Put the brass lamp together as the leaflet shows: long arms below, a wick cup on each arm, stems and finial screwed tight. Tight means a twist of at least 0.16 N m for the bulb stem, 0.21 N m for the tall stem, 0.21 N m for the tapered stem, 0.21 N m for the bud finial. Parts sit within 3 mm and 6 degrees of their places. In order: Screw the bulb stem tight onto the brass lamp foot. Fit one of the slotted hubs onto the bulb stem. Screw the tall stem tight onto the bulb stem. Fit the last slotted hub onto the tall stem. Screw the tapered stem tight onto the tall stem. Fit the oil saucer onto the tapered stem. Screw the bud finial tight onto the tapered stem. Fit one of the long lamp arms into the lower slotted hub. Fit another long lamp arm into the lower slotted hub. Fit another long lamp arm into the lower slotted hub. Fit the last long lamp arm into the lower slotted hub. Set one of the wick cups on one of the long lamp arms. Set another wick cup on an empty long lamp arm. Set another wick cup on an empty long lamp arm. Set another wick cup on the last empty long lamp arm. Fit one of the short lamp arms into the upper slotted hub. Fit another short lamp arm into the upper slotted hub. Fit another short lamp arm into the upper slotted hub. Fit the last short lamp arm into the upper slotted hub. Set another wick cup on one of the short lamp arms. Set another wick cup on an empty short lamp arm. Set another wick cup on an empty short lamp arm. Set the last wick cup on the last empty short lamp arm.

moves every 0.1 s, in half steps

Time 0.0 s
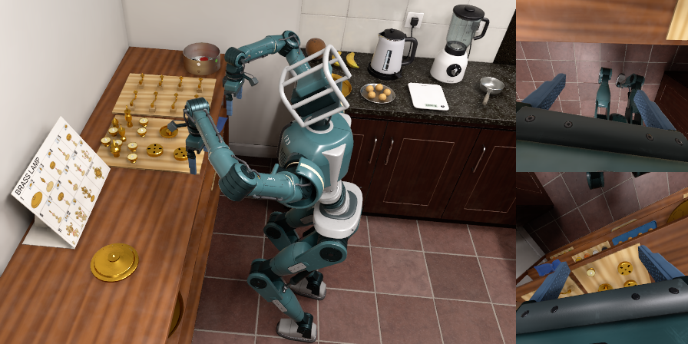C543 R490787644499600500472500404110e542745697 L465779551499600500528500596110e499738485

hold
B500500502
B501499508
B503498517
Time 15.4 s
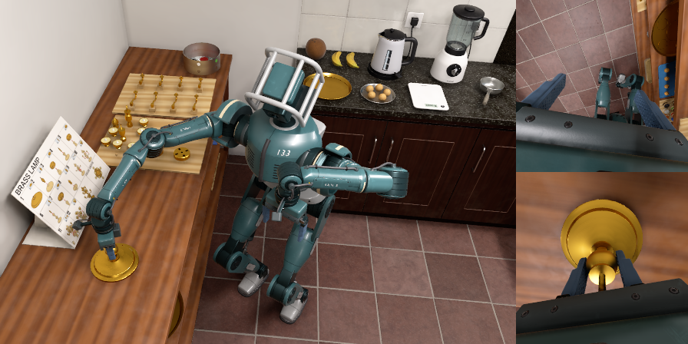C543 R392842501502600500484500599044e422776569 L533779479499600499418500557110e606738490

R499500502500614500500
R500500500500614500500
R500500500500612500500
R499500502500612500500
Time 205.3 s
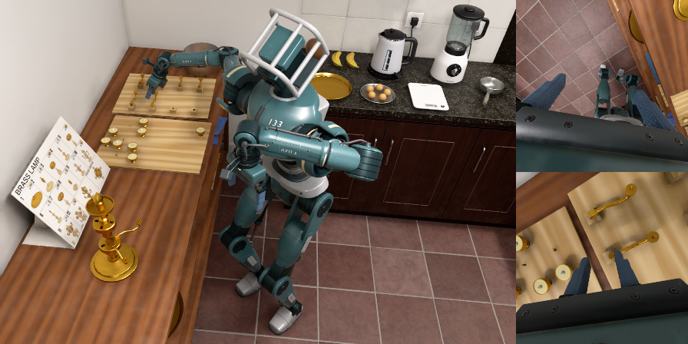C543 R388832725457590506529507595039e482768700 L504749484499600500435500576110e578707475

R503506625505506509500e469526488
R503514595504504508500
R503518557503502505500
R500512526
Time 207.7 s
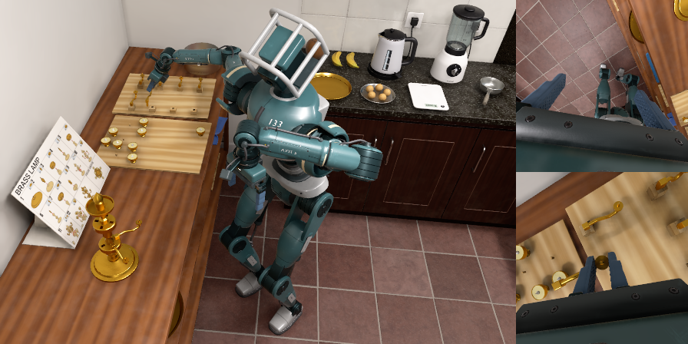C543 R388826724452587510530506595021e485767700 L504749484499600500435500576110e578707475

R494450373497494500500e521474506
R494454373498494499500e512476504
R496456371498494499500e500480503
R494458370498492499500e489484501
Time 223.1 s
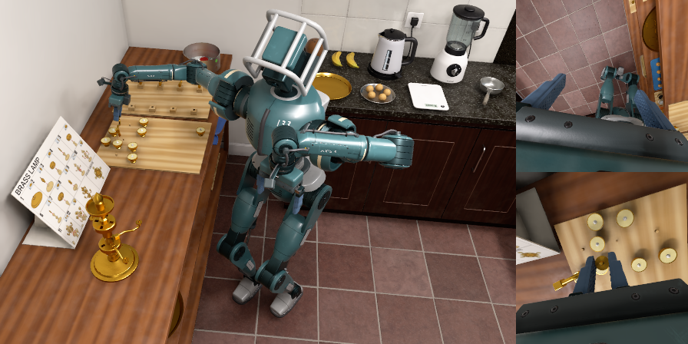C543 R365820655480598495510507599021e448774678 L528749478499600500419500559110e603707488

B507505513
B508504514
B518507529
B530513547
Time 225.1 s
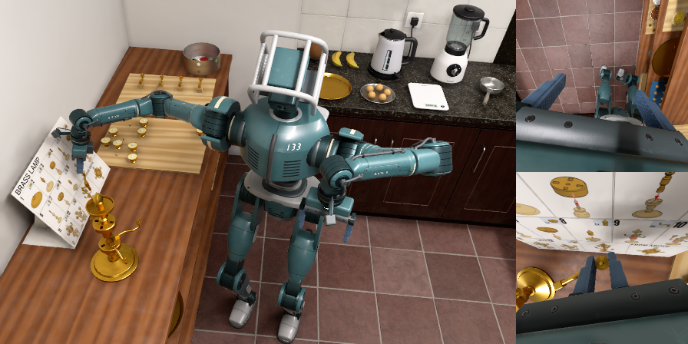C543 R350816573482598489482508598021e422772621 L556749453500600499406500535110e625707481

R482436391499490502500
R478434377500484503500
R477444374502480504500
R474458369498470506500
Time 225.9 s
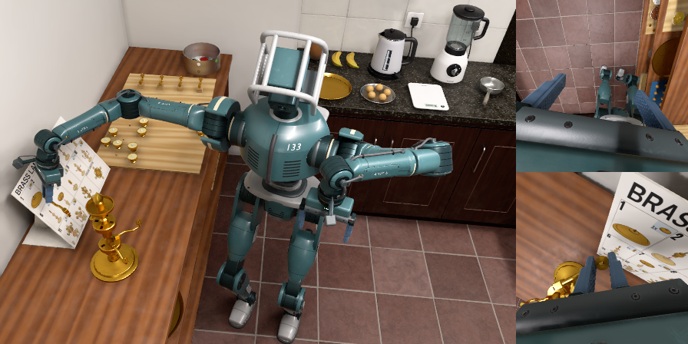C543 R341802518482596477434506575021e402749586 L556749452500600499406500535110e625707481

R533552375486398514500e491488431
R559550381482392513500e493496441
R577538388480394509500
R589528395481402505500
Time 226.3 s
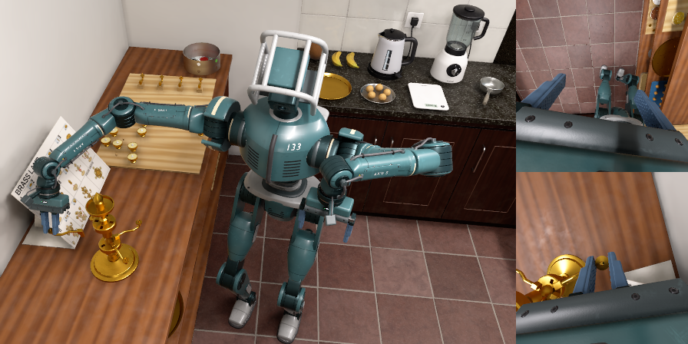C543 R353812492499591459400502508021e401748572 L556749453499600499406500535110e625707481

R589520405483414502500
R569518430487438500500
R545518457491464498500
R522512482496484499500
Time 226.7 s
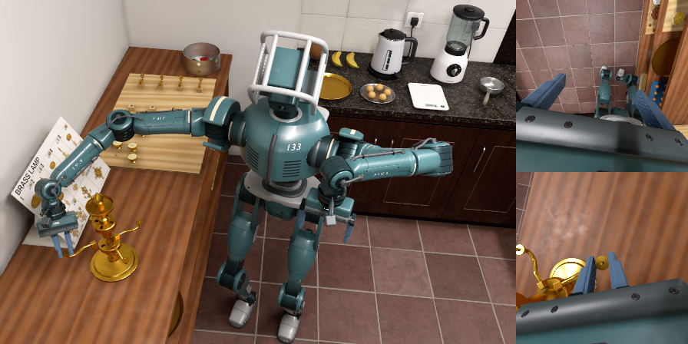C543 R367816476520587455408500461021e401752559 L556749452500600499406500535110e625707481

hold
R500500500500498500500
hold
hold
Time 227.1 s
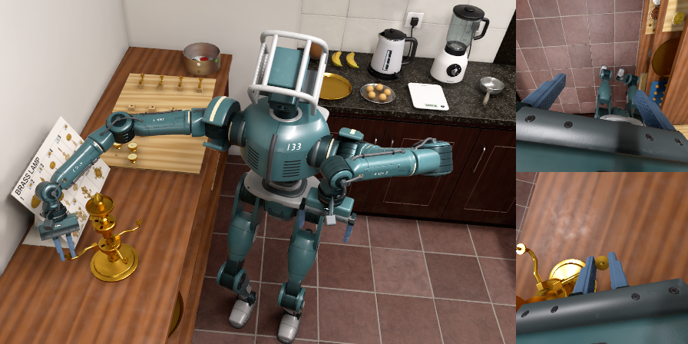C543 R368817475521587455409500458021e401752558 L556749452500600499406500535110e625707481

R499498502
hold
R498498503
R498498503
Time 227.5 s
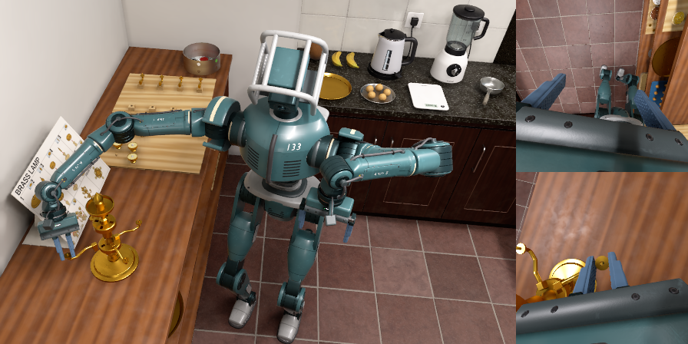C543 R368817476521587455409500458021e401752559 L556749452500600499406500535110e625707481

hold
hold
R511502519503500500500
R519506533504498501500
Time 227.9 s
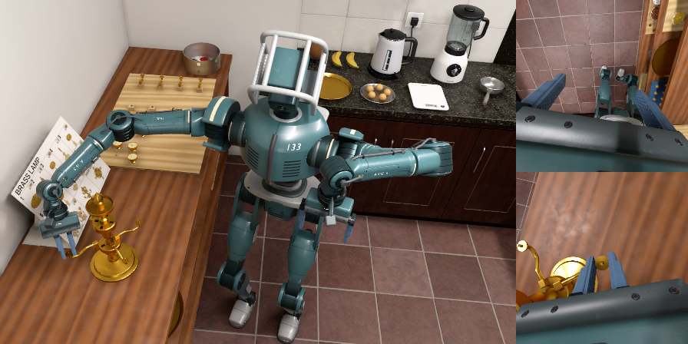C543 R369817478520587456409500458021e401752561 L556749452500600499406500535110e625707481

R518508532504498501500
R514508521
R507510511
R502514504
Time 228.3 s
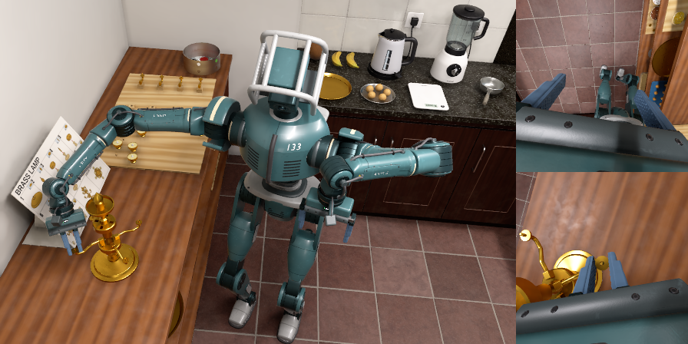C543 R372819482521588457409501458021e401752566 L556749452499600499406500535110e625707481

R500514500
R500512500
hold
R500502500
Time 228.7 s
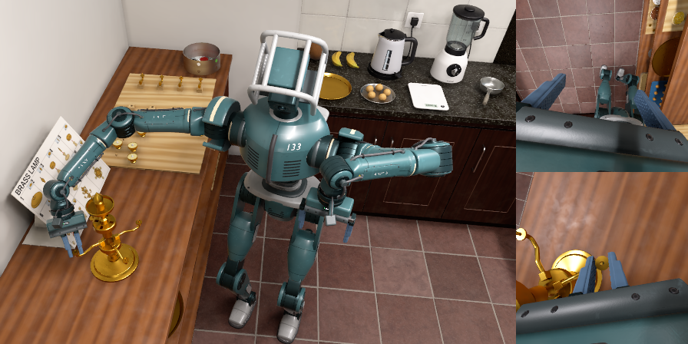C543 R371821482521588457409501458021e401753566 L556749452500600499406500535110e625707481

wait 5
R501500498
hold
hold
hold
R502510501
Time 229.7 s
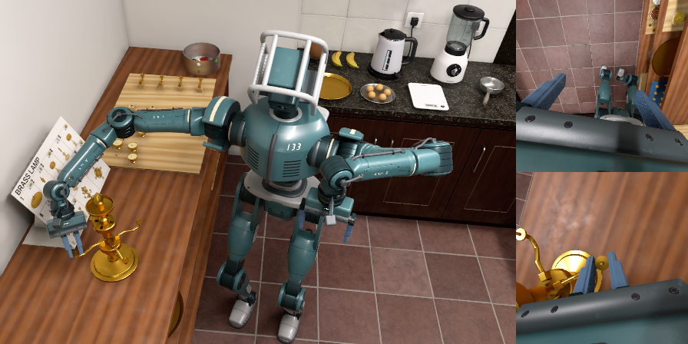C543 R372821482521588457409501458021e401753566 L556749452500600499406500535110e625707481

R502520501
R500516500
R500508500502500501514
R502502501502500501500
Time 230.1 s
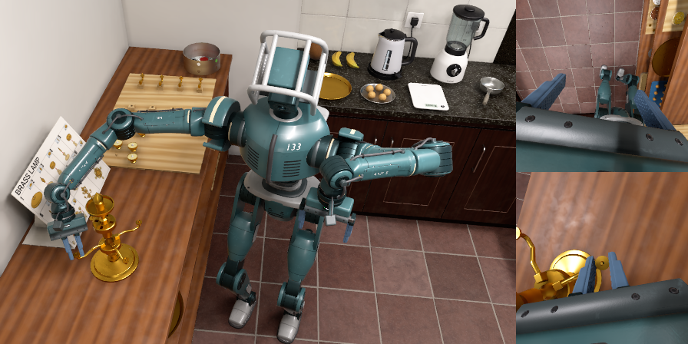C543 R372824482521588457409501458026e401754565 L556749452500600499406500535110e625707481

hold
hold
R500496500
R499476502
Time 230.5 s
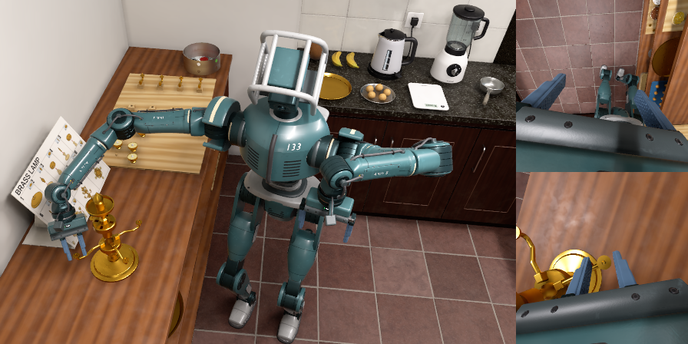C543 R372824482520588458409501458035e401753565 L556749452500600499406500535110e625707481

R495456509
R482458542507498503500
R470474579513496506500
R464492612518494509500
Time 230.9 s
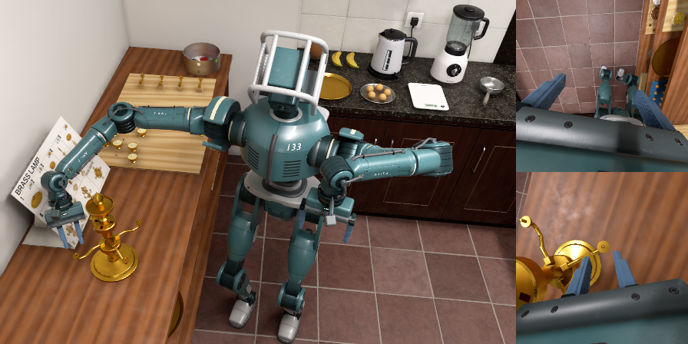C543 R368816491519591462410500457035e400751572 L556749452499600499406500535110e625707481

R462506631521492512500
R465516636526492513500
R471520638526492513500
R477520641527492514500
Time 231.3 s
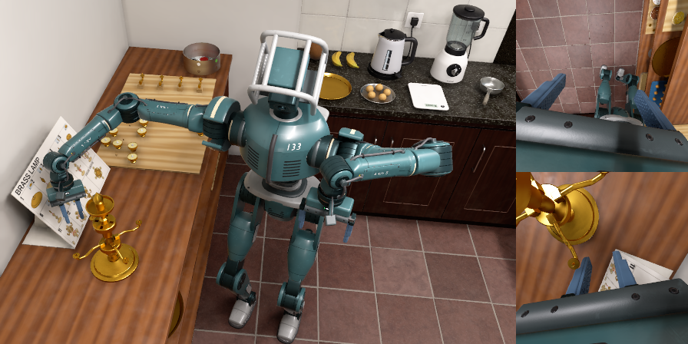C543 R361819520512597479412500452035e402752588 L556749452499600499406500535110e625707481

R484520641527490514500
R490520641526490516500e532526579
R493520640526490516523e539530582
R497518641527492517500e545526582
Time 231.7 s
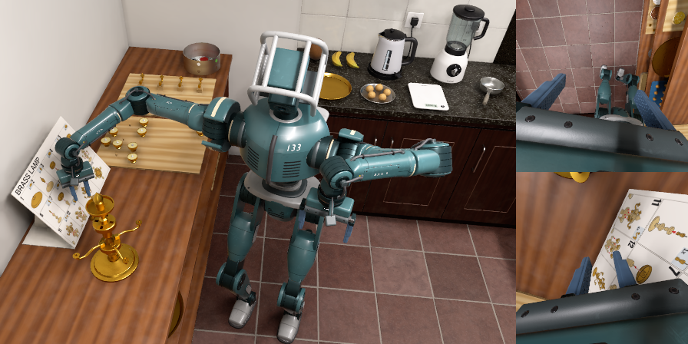C543 R358823550501600499416500446035e409758606 L556749452500600499406500535110e625707481

R503516641527492517500e550520578
R507512641525490517500e556514578
R507508639525490517500e561506574
R507506641525492517500e565500570
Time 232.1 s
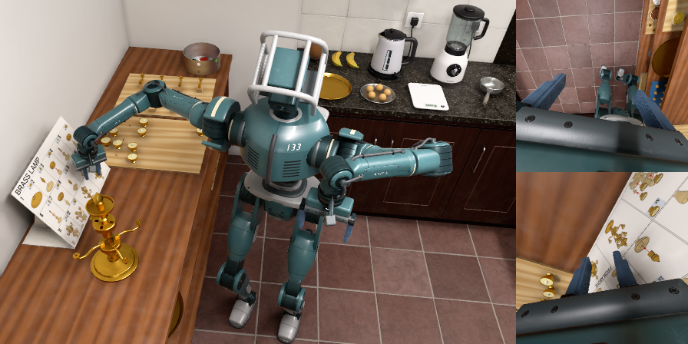C543 R360826581487598517420500440040e421761622 L556749453499600499406500535110e625707481

R506506640520492516500e567498564
R504504639519492515500e571494559
R498502637519492515500e564488548
R493502637517494514500e560490540
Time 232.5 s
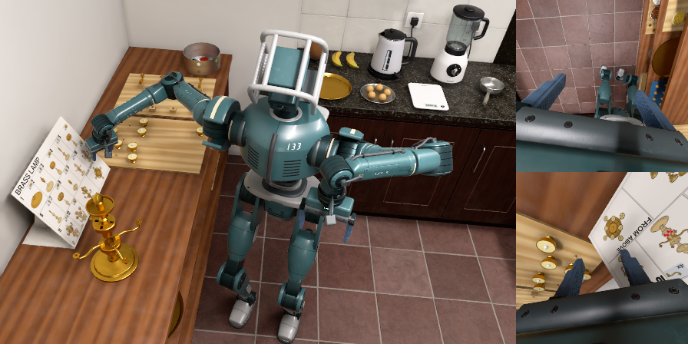C543 R360827611475592530424500435058e436759635 L556749453499600499406500535110e625707481

R486504640516494512500e552496531
R478510636513494513500e541498522
R471516633511496512500e520504511
R464530622509496507500e503516500
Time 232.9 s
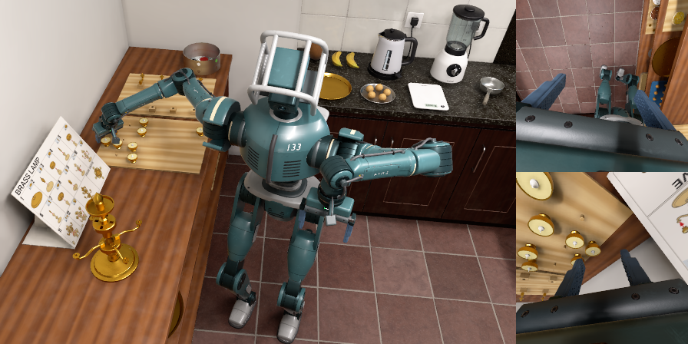C543 R356829641466586538426500432058e444759640 L556749453499600499406500535110e625707481

R462542605506496505500e488526490
R471548572e478530485
R483546535502500504500e483528486
R491530511
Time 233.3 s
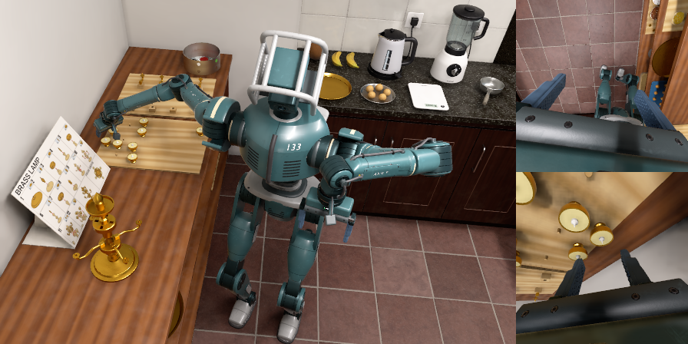C543 R351837657463584540427501431058e441765637 L556749453499600499406500535110e625707481

hold
hold
hold
R494526501
